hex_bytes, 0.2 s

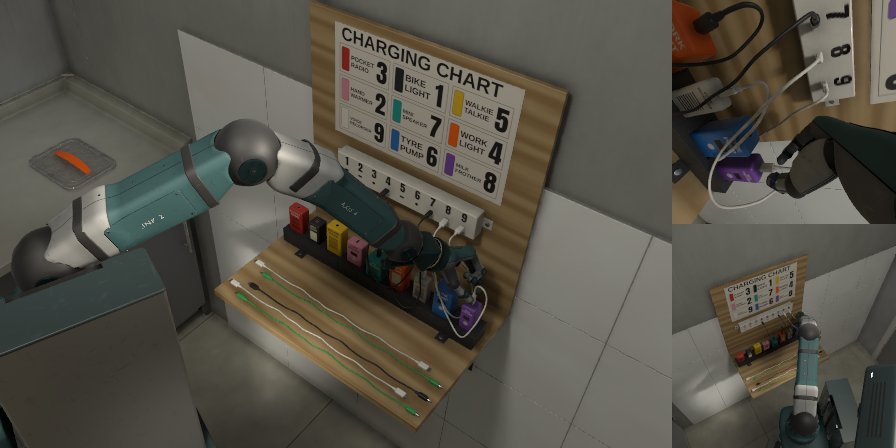R 273 1001 898, 45 84 -30, 65 -8 76, 8, tips 16 30 125, 15 63 125, 6 43 73. Base. Camera 1989, 0 67 74, 100 0 0

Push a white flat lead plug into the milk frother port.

7E57FF7DB800800800EC7800800800800800800800800800800800800
